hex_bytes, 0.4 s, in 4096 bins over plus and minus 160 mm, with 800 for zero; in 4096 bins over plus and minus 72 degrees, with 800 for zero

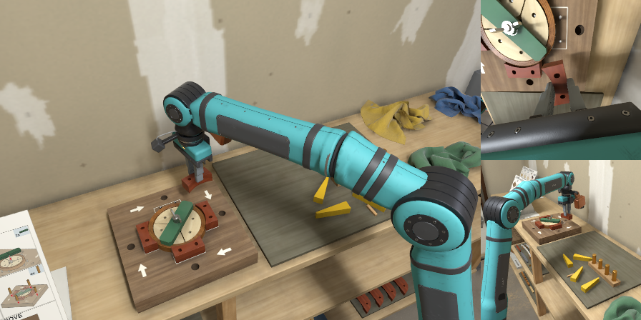R -126 714 746, 0 100 1, -63 0 78, 23. Camera 1710, -1 67 75, 100 1 0

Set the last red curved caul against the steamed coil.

ADA8928ED8097F98F8FED
